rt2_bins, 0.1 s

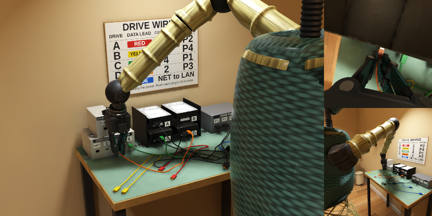R 741 152 42, 16 -1 -99, -9 -100 0, 13. Base. Camera -493 692 619, 82 -49 -30, -52 -85 -3

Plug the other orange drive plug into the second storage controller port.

0 130 128 129 128 128 128 239 128 128 128
